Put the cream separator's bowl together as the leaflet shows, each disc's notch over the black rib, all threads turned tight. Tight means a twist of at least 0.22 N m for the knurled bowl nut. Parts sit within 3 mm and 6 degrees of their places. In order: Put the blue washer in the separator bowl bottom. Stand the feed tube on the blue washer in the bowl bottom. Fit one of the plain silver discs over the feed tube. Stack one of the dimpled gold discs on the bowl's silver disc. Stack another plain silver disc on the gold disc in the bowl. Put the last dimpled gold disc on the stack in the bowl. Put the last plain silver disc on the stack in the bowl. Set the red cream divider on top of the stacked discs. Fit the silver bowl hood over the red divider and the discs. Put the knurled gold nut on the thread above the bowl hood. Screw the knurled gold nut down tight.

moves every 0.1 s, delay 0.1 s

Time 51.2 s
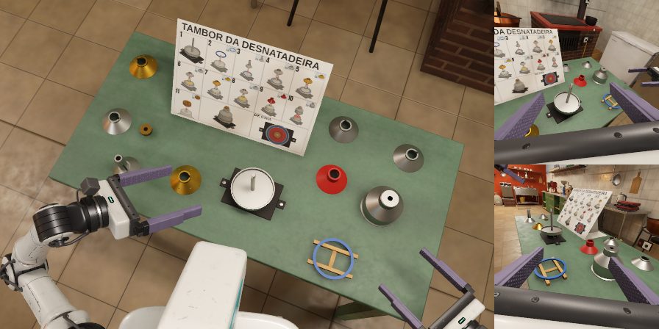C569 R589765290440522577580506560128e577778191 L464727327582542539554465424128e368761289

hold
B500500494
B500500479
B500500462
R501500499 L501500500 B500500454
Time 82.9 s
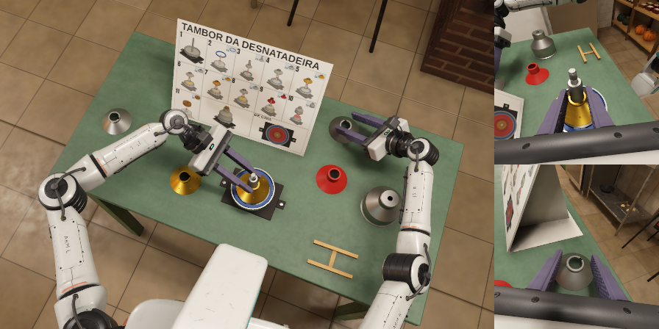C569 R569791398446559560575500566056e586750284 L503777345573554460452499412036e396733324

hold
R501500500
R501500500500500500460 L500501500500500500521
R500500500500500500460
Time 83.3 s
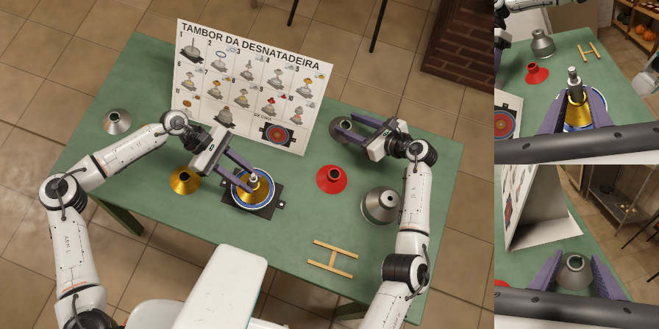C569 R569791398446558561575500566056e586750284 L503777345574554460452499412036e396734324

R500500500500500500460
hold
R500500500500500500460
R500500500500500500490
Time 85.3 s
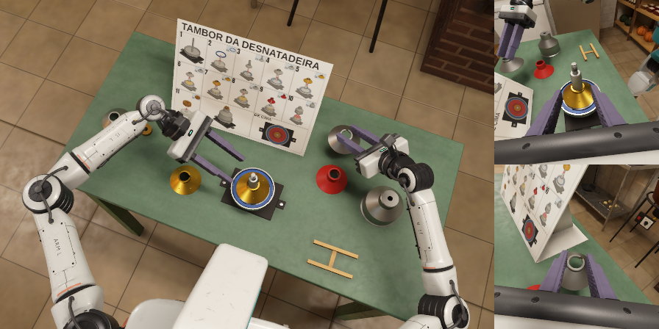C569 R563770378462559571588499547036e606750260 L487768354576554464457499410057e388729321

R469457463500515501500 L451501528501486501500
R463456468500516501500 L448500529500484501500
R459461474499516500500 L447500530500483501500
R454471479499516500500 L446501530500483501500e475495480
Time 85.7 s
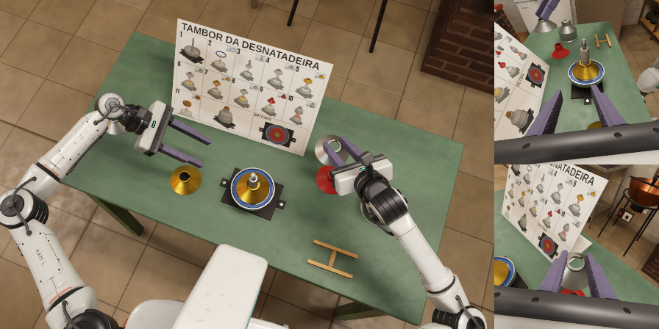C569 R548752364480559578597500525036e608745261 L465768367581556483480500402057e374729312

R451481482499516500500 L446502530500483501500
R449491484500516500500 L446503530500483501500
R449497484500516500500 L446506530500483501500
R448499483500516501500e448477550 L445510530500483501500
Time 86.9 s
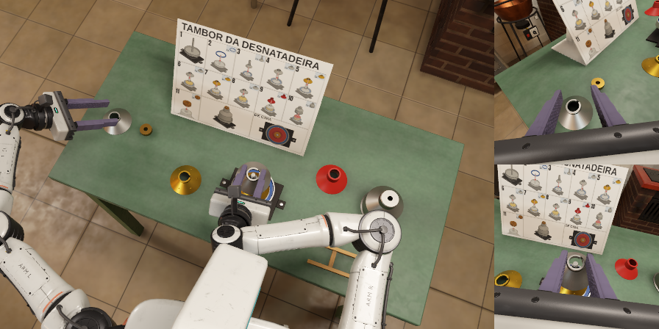C569 R502759348521558579597500474036e563720300 L399783402571559538548499412057e365732303

R501510499e501495499 L496504503
R501505500e500497499 L500502500500499500500
Le498498499
hold
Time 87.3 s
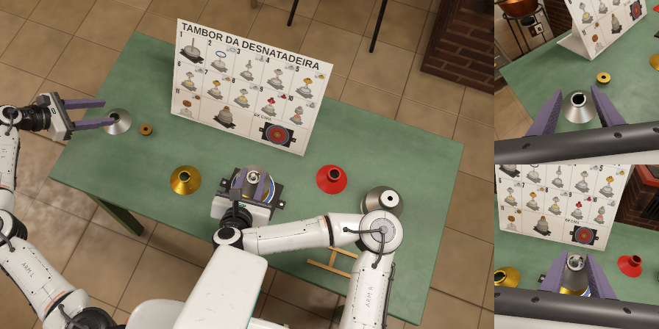C569 R502762348521559578597500474036e563718300 L398784403571559539549499413057e366733303

R500500499
R500502499
R499503500500501500500
R499509500e496499501
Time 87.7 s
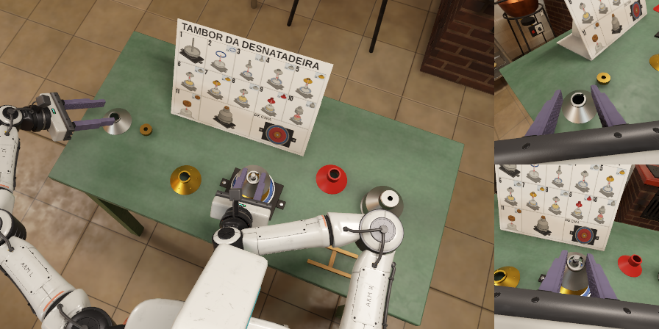C569 R502763348521559578596500474036e563719300 L398784403571559540549500413057e366732303

R499516500e496492500
R500519499e497492500
R500517499e497495500
R500514500e497496500
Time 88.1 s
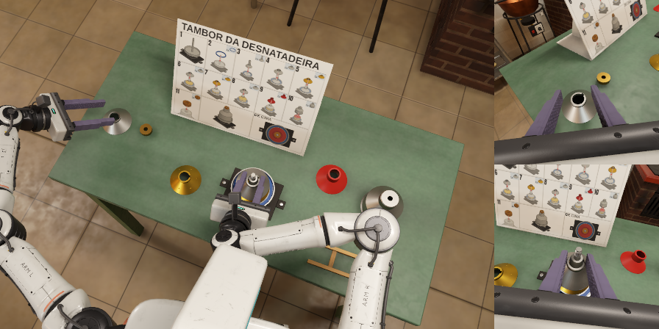C569 R502770347522558578596500473036e561716301 L398784403571559540549500413057e366732303

R500512500e497499501
R500509500e497498501
R500507499e497494500
R500505500500500500520e497496500
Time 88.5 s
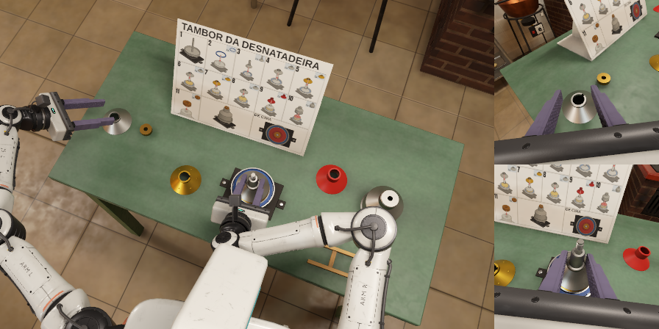C569 R502774347522559578596500473036e560715301 L398784403571559540549500413057e366732303

Re500498500
R500501500
hold
hold
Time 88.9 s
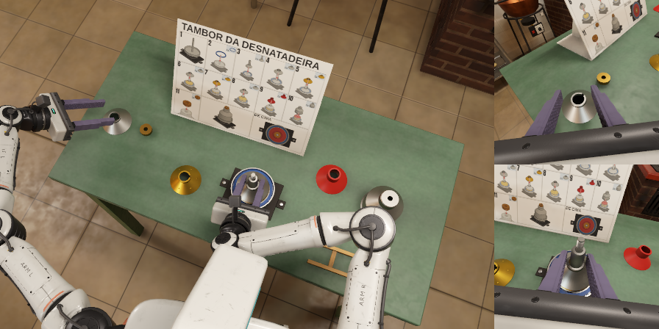C569 R502775347522559578596500473057e559714301 L398784403571559540549500413057e366732303

hold
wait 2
R500492498
R499485494e499488498
R495480483e493476497
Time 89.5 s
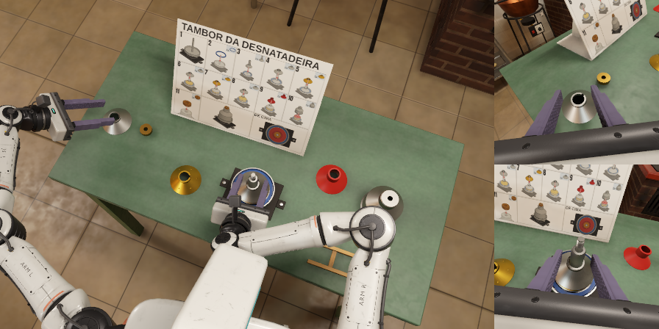C569 R502772347522559578596500473056e559712300 L398784403571559540549500413057e366732303

R489479474500498500500e485466495
R478486479500494500500e480468495
R467495492499488500500
R453500510499481499500 L500501501
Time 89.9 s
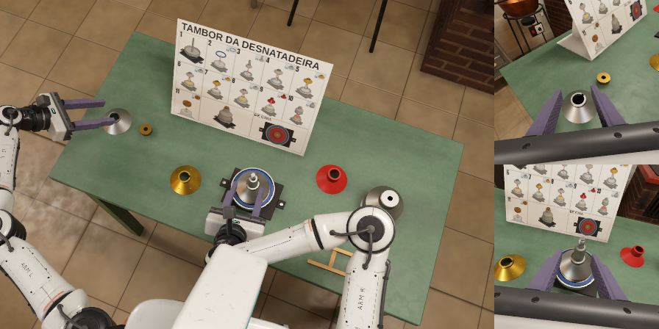C569 R495766338516558579598500480056e553701299 L398783402571559540549500413057e366732303

R442502524500475500500
R437509528500472500500e495510504
R438518528500472501500e493514505
R445530524500475501500e490521506
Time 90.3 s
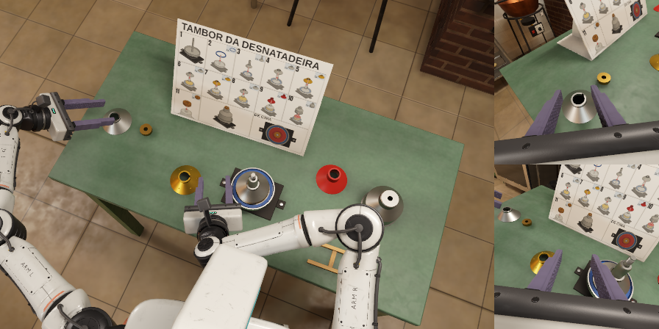C569 R470768348488559580599499516056e549704301 L398784403570559540549500413057e366732303

R457538518500480501500
R474532510500487501500
R489521504500494500500
R497511501
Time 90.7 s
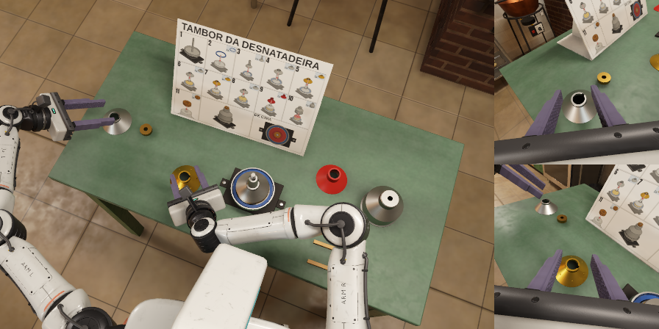C569 R455781355469559574592500539056e545714303 L398784403570559540549500413057e366733303

hold
L500500500
hold
R500501500
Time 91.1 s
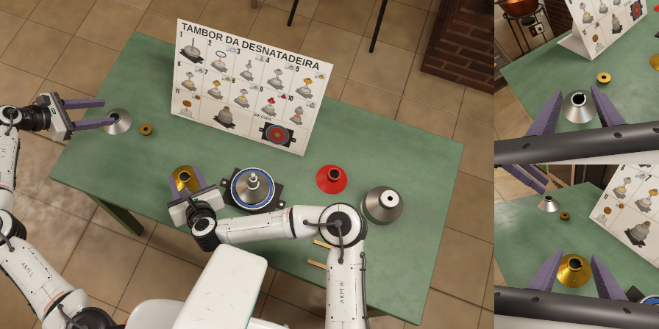C569 R454783355468559574592500540056e545714303 L398784403571559540549500413057e366733303

R499505502
R498510505
R497514507
R497516508501499501500e495510501
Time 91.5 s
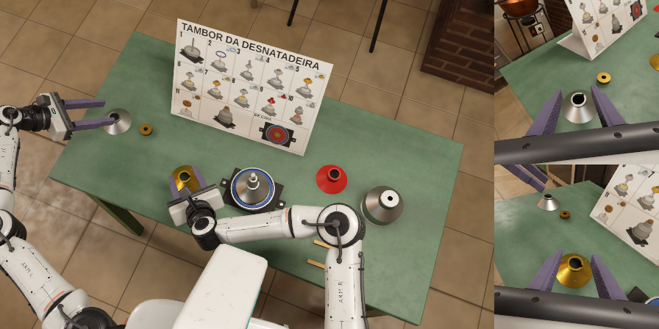C569 R454787357468559574592500540056e544717303 L398784403570559540549500413057e366733303

R498514505e495509501
R499508502500500500460
R500504500500500500460
R500502499500500500460
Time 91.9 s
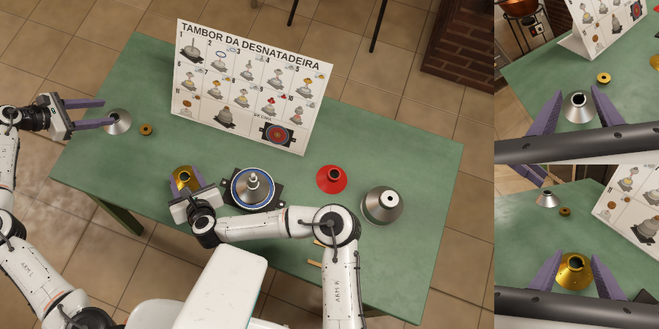C569 R453791358467559574592500540056e543720303 L398784403571559540549500413057e366732303

hold
R500499500500500500460
R500500500500500500490
R501499500500500500490
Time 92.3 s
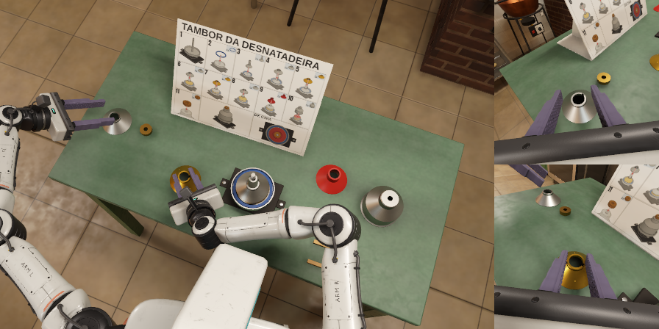C569 R453791358467559574592500540036e543720303 L398784403571559540549500413057e366732303

R501494500500500500490
R500487500
R500477500
R500467500
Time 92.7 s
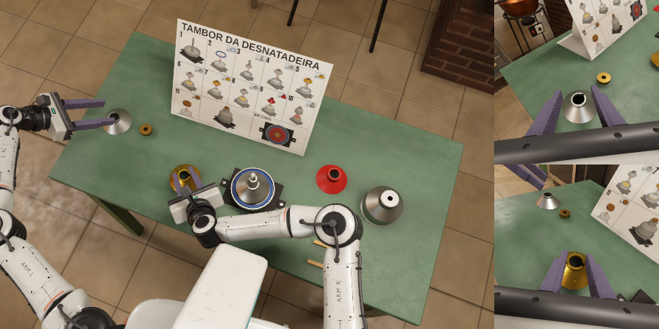C569 R453786358467559574592500540036e544717303 L398784403571559540549500413057e366732303

R504460500500499500500e509471495
R510457498500497500500e518466492
R522456495500493500500
R534456493500489500500
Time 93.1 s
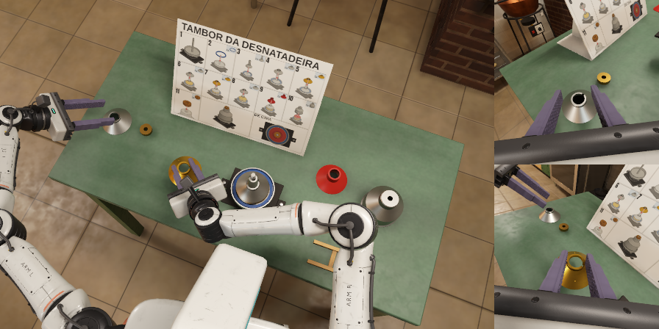C569 R458768357464559572589500545036e553704300 L398784403571559540549500413057e366732303

R545457491500485500500e566469470
R550460489499483500500e569469459
R549468488499483500500e560476455
R547478488500484500500e549483456
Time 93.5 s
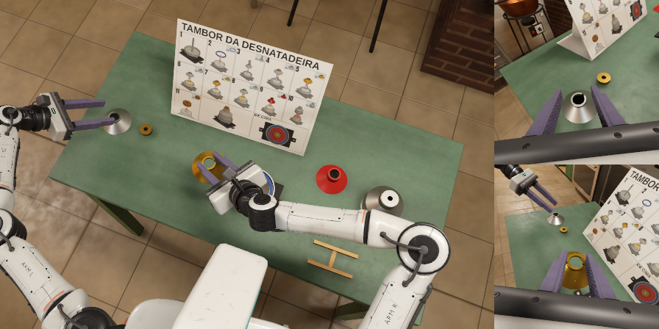C569 R478751352448559562576500564036e581692284 L398784403571559540549500413057e366732303

R544488490500486500500e541493461
R541496492500487500500e539514470
R535505493500488500500e537534480
R527516494500491500500
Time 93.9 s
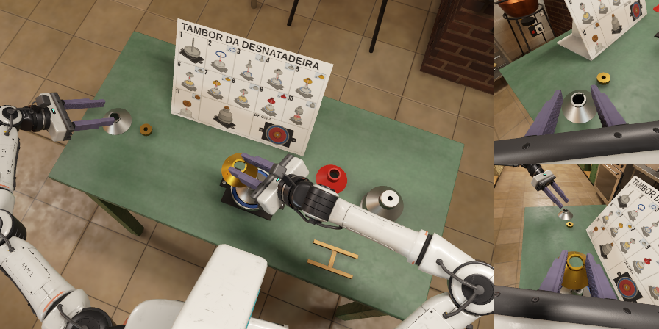C569 R496748348436558550562500578036e599697270 L398784403571559540549500413057e366732303

R518524496500494500500
R507528498
R501527499500499499500
R500520499
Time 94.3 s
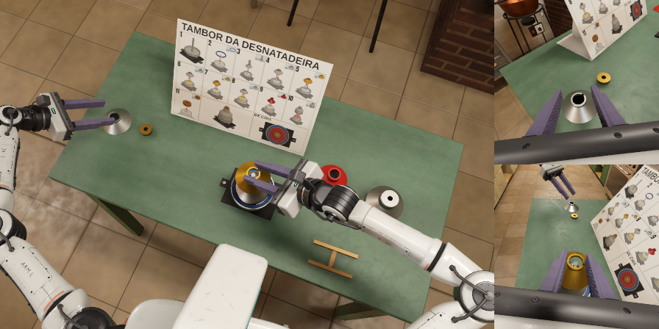C569 R500759347434559547558500582036e603705269 L398784403571559540549500413057e366732303

R500511500
R500505500
hold
hold
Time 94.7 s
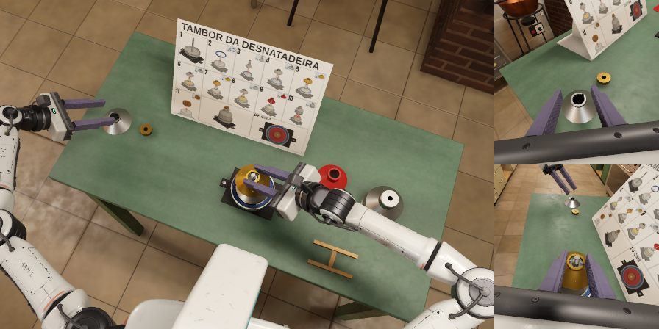C569 R500762347434559547558500582036e603706270 L398784403571559540549500413057e366732303

hold
R501502500
R501505500500500501500
R501510500
R500512500
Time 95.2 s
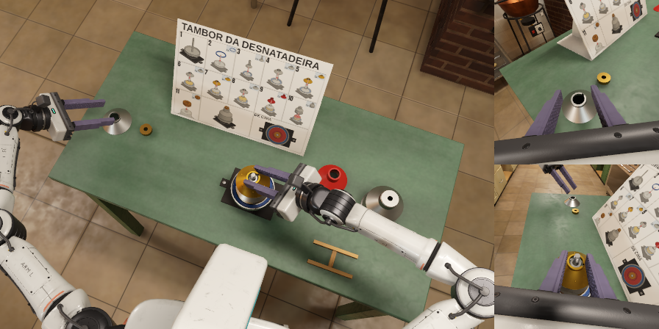C569 R501765347434558547558501582036e603708270 L398784403570559540549500413057e366732303

R500513500 L502505501
R500514500 L505510502
R500513501 L507514503
R500511500e498501503 L507516504
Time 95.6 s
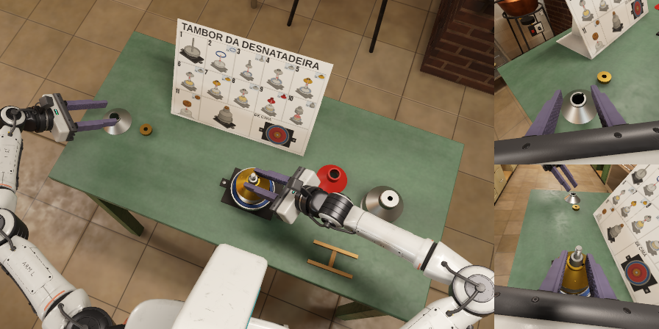C569 R501770347434558547558500582036e603710271 L400787403570559540549500413057e367734304

R500507500e498499502 L504514503
R500504500 L501509501
hold
hold
